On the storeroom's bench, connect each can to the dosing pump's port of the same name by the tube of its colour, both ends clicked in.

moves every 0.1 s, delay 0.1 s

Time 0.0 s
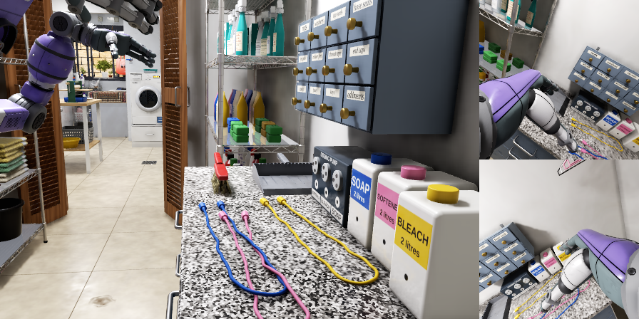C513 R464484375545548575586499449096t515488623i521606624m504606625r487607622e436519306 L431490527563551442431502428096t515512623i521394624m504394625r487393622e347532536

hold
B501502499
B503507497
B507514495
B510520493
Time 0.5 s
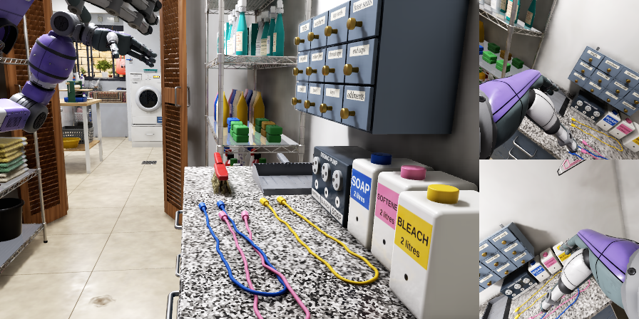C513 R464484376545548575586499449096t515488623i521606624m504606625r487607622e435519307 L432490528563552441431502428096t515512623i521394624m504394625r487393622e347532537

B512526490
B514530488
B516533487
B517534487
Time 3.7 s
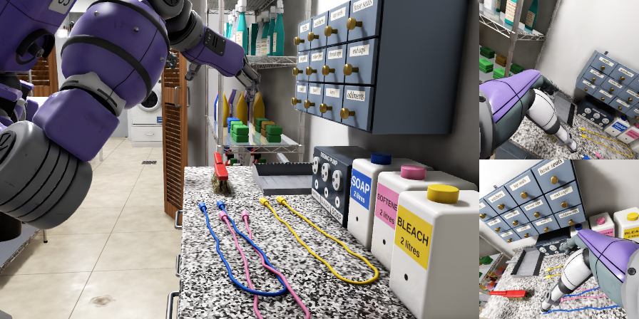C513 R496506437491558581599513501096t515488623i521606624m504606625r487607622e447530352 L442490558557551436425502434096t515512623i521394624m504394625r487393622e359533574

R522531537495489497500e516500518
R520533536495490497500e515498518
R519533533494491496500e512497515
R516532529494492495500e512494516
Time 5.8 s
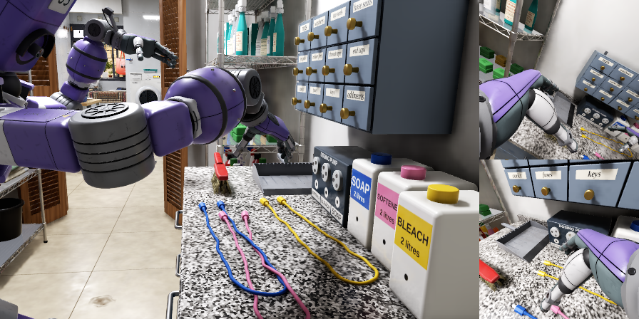C513 R517545469480582554594500535096t515488623i521606624m504606625r487607622e463525373 L442490558557551436425502434096t515512623i521394624m504394625r487393622e359533575

B510520492
B513526490
B515530489
B517533488
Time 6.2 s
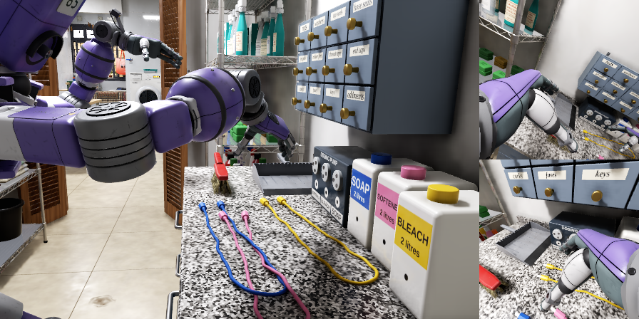C513 R518545475481582554595500533096t515488623i521606624m504606625r487607622e462525380 L445490566556551435423502436096t515512623i521394624m504394625r487393622e362533583

B517533488
B517532488
B515529488
B513525490
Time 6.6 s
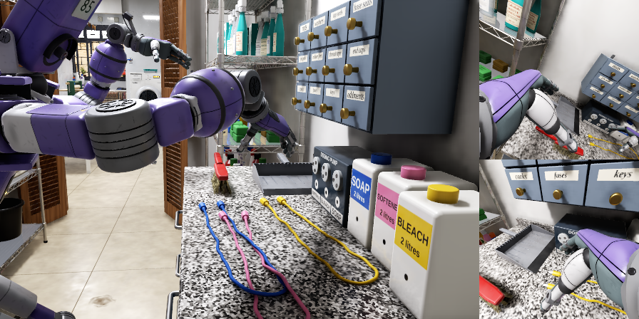C513 R520545486483582555596500529096t515488623i521606624m504606625r487607622e460525392 L451490579553551433421502439096t515512623i521394624m504394625r487393622e368533599

B510520492
B507514495
hold
hold
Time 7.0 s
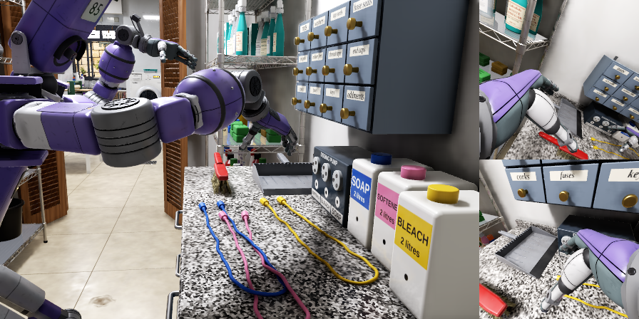C513 R521545491484582555596500527096t515488623i521606624m504606625r487607622e460525400 L454490586552551431419502441096t515512623i521394624m504394625r487393622e373533609

hold
hold
hold
hold
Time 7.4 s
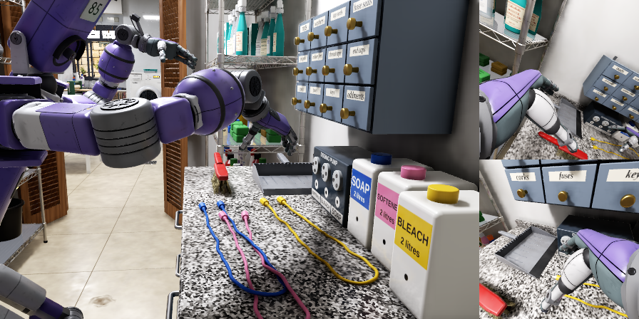C513 R521545491484582555596500527096t515488623i521606624m504606625r487607622e460525400 L454490585552551432419502441096t515512623i521394624m504394625r487393622e373533609

hold
hold
Rm500497500
Ri498500500m500480498r500487501
Ri496500500m500453483r500460494
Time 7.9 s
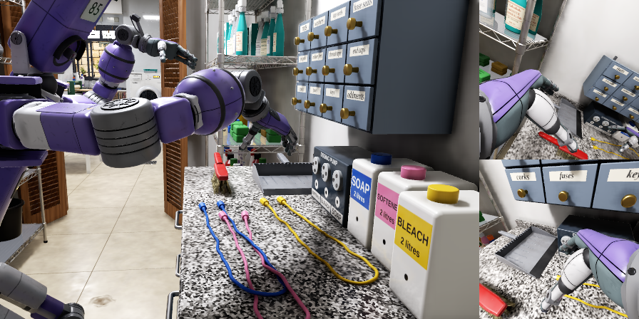C513 R521545491484582555596500527096t515488623i521606624m504606625r487607622e460525400 L454490586552551432419502441096t515512623i521394624m504394625r487393622e373533609

Ri495500500m502445459r502440468
Rm503462455r503451451
Ri498500500m502486469r503478454
hold
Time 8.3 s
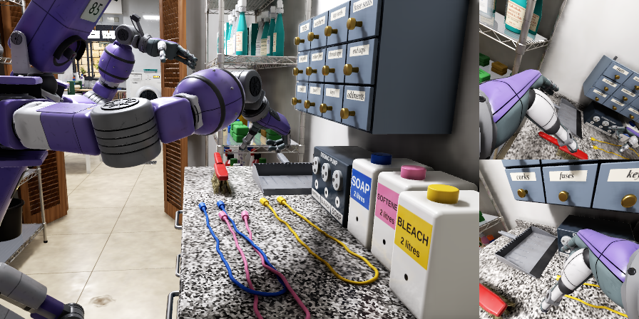C513 R521545491484582555596500527073t515488623i516605624m506546587r489544591e460525400 L454490586552551432419502441096t515512623i521394624m504394625r487393622e373533609

Rm500500496
Rt500501500i500499500
R501501500t500506502i500493502
R502503500t500511501i500488501
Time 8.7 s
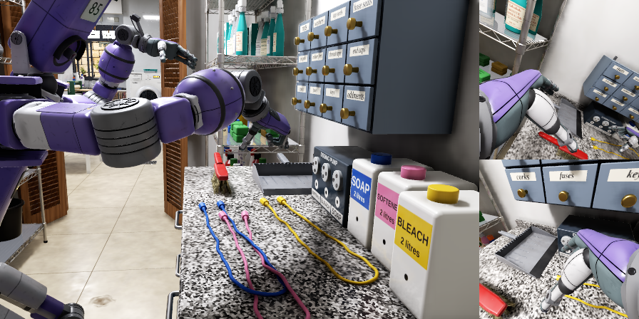C513 R521545491484582555596500527071t515488623i515605624m506544575r490540567e460525400 L454490586552551432419502441096t515512623i521394624m504394625r487393622e373533609

R503506501t500515501i500485501
R504509501i500489500
R506513501t500510500i500489500
R508516501t500511500i500489500
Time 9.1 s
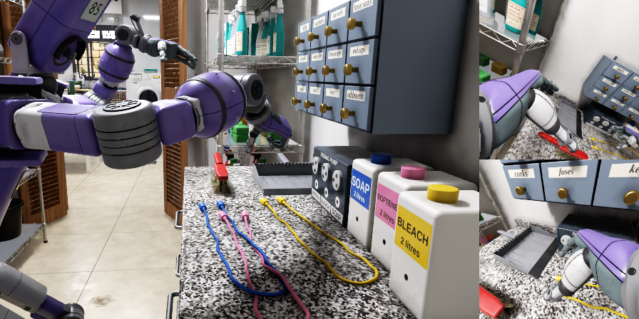C513 R523548491484582555596500527048t515503625i515589626m506544574r490540566e460526400 L454490586552551432419502441096t515512623i521394624m504394625r487393622e373533609

R510519501t500502500i500499500
R512523502t501516498i501486498m500500498r500500498
R513525502t500501500i500497500m500499500r500500499
R513525502t499503500m500500501
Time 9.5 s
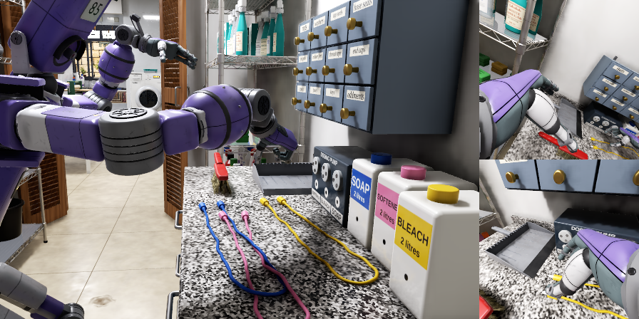C513 R527556492484582555596500527034t516513625i516579625m506544574r490540566e461529403 L454490586552551432419502441096t515512623i521394624m504394625r487393622e373533609

R512522502t499499500m500500501r500500501
R510519502
R508515501
R506512501
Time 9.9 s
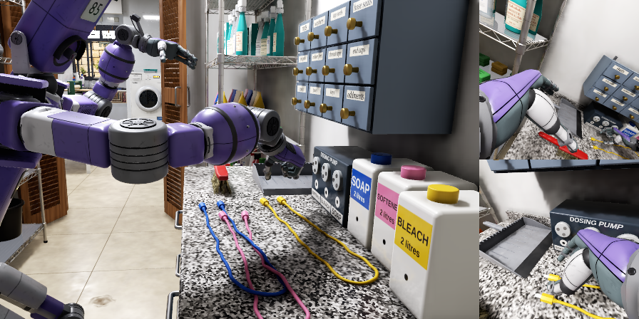C513 R533567493484582555596501527029t515517624i516577626m506543575r490540566e463534407 L454490586552551432419502441096t515512623i521394624m504394625r487393622e373533609

R504509500
R502505500
R502502500
hold
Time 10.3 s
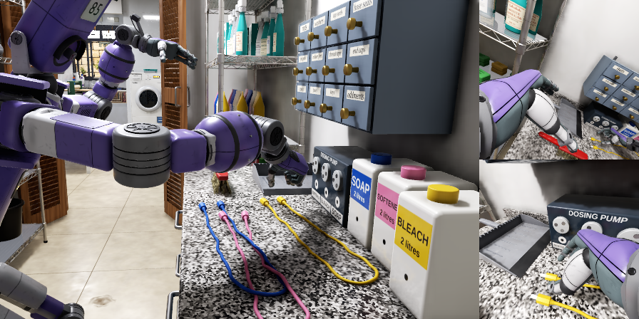C513 R534570493484582555596500527029t515517624i516577626m506543575r490540566e463535408 L454490586552551432419502441096t515512623i521394624m504394625r487393622e373533609

hold
R500504501t500501500i499499500
R500508503t500505500i499495500
R501515505500499500500i500495500
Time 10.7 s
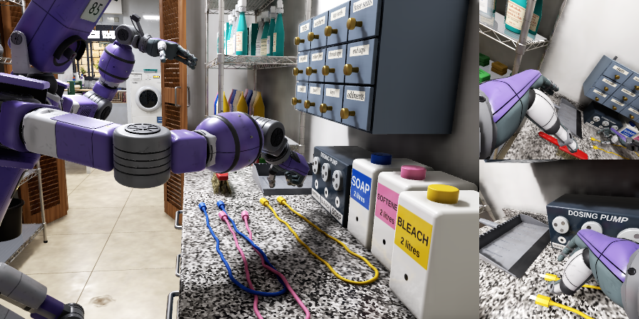C513 R534571493484582555596500527029t515517624i515577626m506543575r490540566e463536408 L454490586552551432419502441096t515512623i521394624m504394625r487393622e373533609

R501520506t500504500i500494500
R501522505500499500500t500504500i500494500
R501520505i500494500
R501515505t500503500i500494500
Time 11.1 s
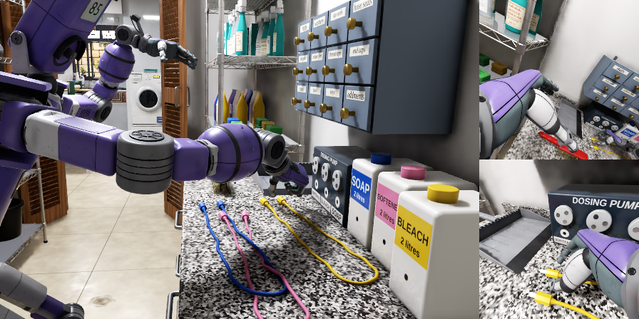C513 R535578495483582555596500528020t515522624i515570626m506543574r490540566e464539410 L454490586552551432419502441096t515512623i521394624m504394625r487393622e373533609

R501509503t500503500i500494500
R500505502t500504500i501494500
Rt500504500i501493500
Rt500504500i501494500
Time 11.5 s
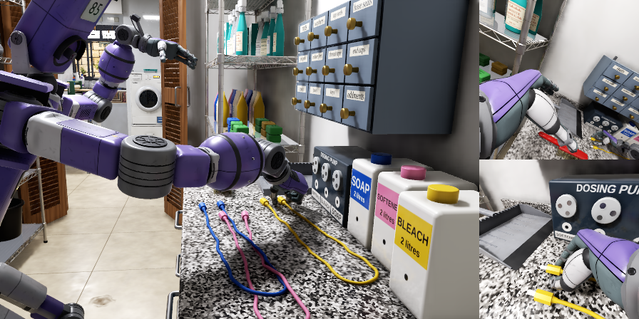C513 R535583497483582555596500529011t515527624i516562626m506543574r490540566e464541412 L454490586552551432419502441096t515512623i521394624m504394625r487393622e373533609

Rt499504500i500494500
R500499500t499500500
R500495499500501500500t501510497i502488495m500500498r500500499
R500488499500503501500t502521493i504479490m500500497r500500497
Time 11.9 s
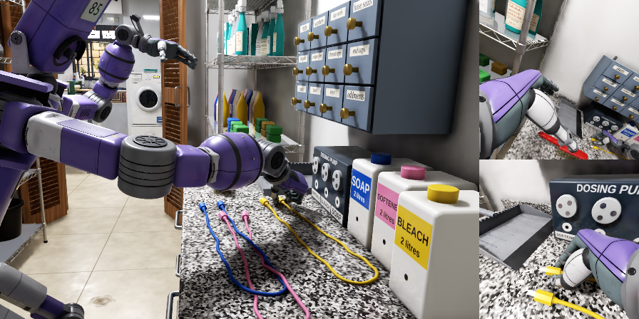C513 R535583497483582555596500528008t515528625i516558626m506543574r490540566e464541412 L454490586552551432419502441096t515512623i521394624m504394625r487393622e373533609

R501476498501506501500t503529489i505474487m500500497e500485494
R501468497502510502500m500500497r500500497
R502470495502513503500t504529489m500500497r500500497
R501479495502516504500i505474487m500500497r500500497
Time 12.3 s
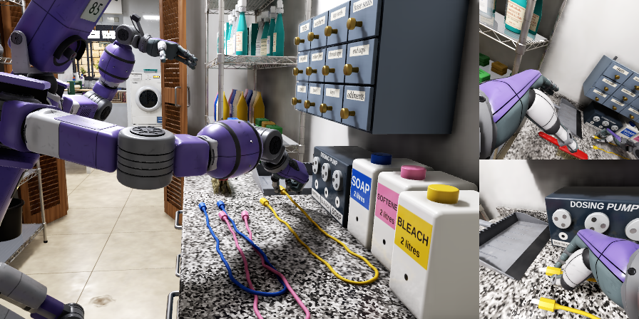C513 R536573496487581558598501519005t514530624i516556625m506544571r490540563e464536410 L454490586552551432419502441096t515512623i521394624m504394625r487393622e373532609

R502486494503518505500m500500497r500500497
R502492494503518505500
R502496495503518504500m500500497r500501497
R502498495503518504500
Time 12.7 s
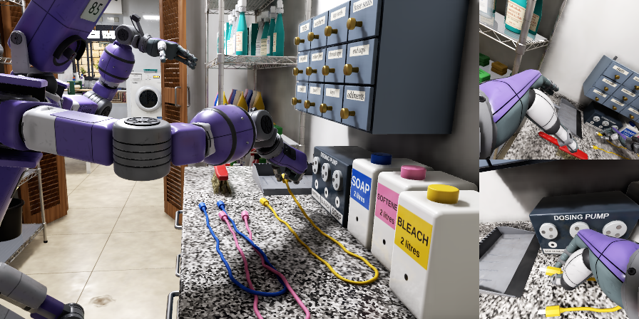C513 R537567493499577563599509491005t514530624i516556625m506544567r490541559e463532407 L454490586552551432419502441096t515512623i521394624m504394625r487393622e373533609

R502500494503518505500m500500497
R502500494503518505500r500501499
R501500495502518504500
R501500496502518504500t505528489m500501498r499501499
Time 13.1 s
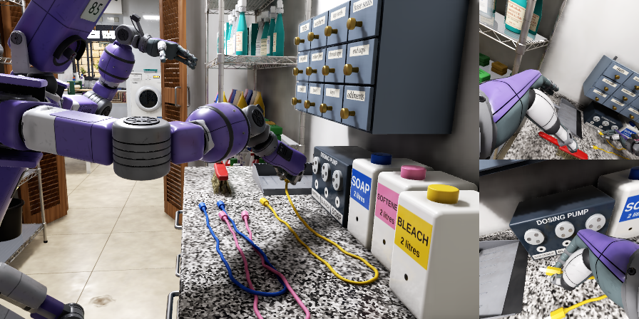C513 R538566491512575565592516465005t514530624i516556625m507544564r490542557e464532408 L454490586552551432419502441096t515512623i521394624m504394625r487393622e373532609

R502500496503517505500
R502500496503517505500
R502501495502518504500
R501501495502518504500e504496509
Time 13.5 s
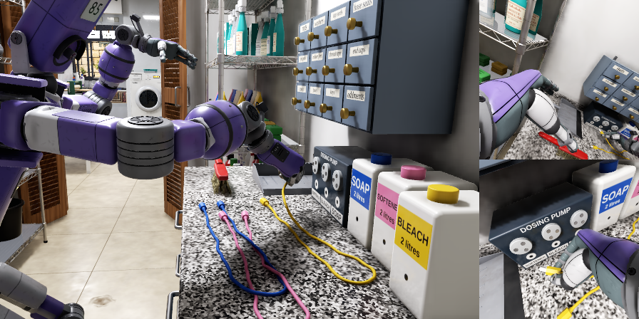C513 R539566489522574564581523446006t515530624i516556625m507545563r489543556e465532410 L454490586552551432419502441096t515512623i521394624m504394625r487393622e373532609

R501500495503518504500
R502500495503518505500
R502500496502518505500
R502500496502518505500
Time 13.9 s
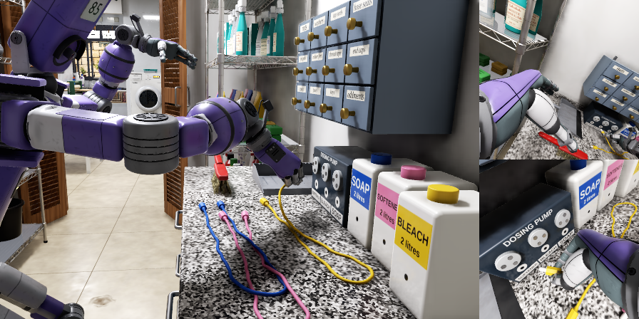C513 R540566487534573559562530427006t515530624i516556625m507545562r489543556e466531414 L454490586552551432419502441096t515512623i521394624m504394625r487393622e373532609

R503501496503518504500
R504502496503518504500
R505505497502518504500
R507507498502517504500
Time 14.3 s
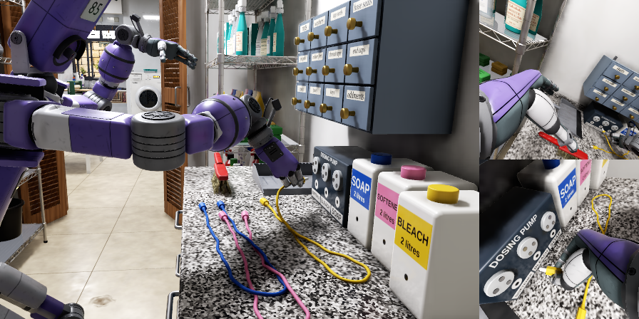C513 R542567484546573550534538414006t515530624i516556625m507545562r489543556e469531423 L454490586552551432419502441096t515512623i521394624m504394625r487393622e373532609

R509510499502516504500
R509512500502514504500
R508511501501509502500
R506508501501505501500
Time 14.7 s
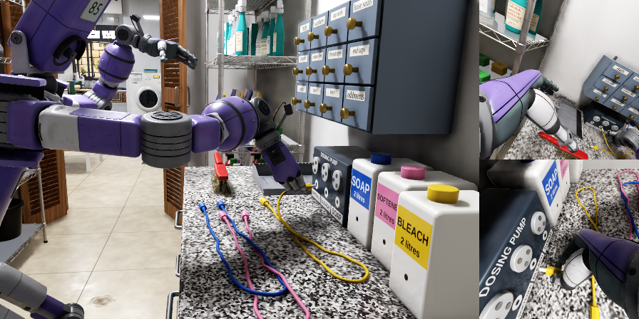C513 R546571483552574542514542410006t515530624i516556625m507545562r489543556e470532429 L454490586552551432419502441096t515512623i521394624m504394625r487393622e373532609

R504505500500503501500
hold
hold
hold
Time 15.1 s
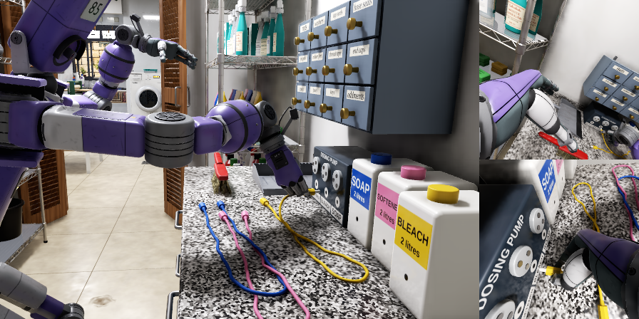C513 R548573484553575540508542410006t515530624i516556625m507545562r489543556e471533433 L454490586552551432419502441096t515512623i521394624m504394625r487393622e373532609

R505500499500502502500
R509501500500503504500
R509501501500502503500
R507500501500501501500
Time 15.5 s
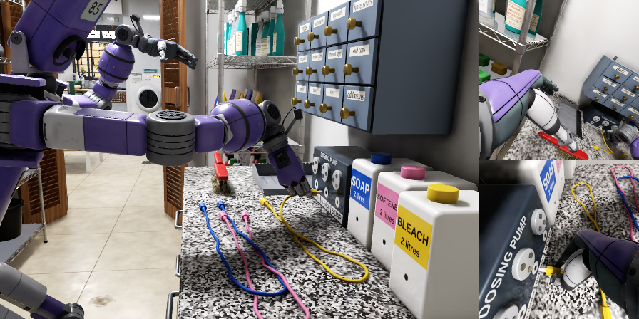C513 R550574483551577539505542410006t515530624i516556625m507545562r489543556e471532436 L454490586552551432419502441096t515512623i521394624m504394625r487393622e373532609

R506499501
R506499501
R506499501
R506499502
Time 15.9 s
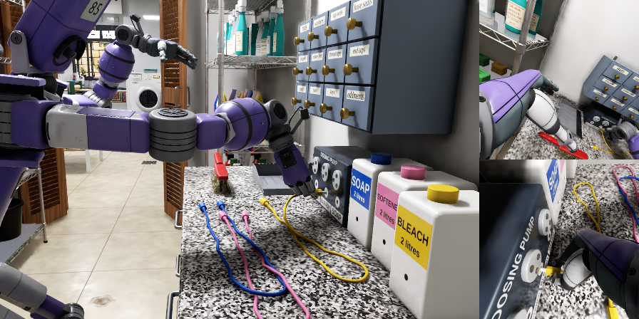C513 R553574484551577538504542410006t515530624i516556625m507545562r489543556e471531440 L454490586552551432419502441096t515512623i521394624m504394625r487393622e373532609

R507500502
R507500502
R505500502
Rt507527489
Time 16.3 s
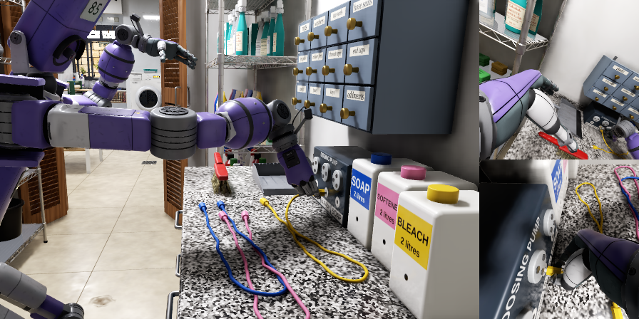C513 R554574484550577538504542409006t514531624i516557625m507545562r489543556e471531443 L454490586552551432419502441096t515512623i521394624m504394625r487393622e373532609

hold
R503500502
Rt506520493i504479491
R501500502500501499500t502507499i501493498
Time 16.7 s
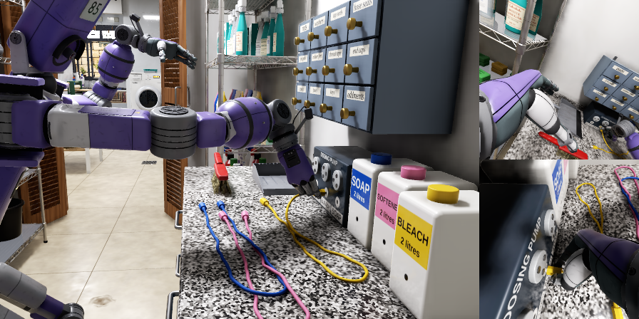C513 R555573484551577538504542409005t514531623i516557625m507545562r489543556e471531443 L454490585552551432419502441096t515512623i521394624m504394625r487393622e373532609

R497501503500503498500t500499500i500501500
R490502502500505495500t500498500
R483502500500507494500i500500499
R487501499t499497500i500501500
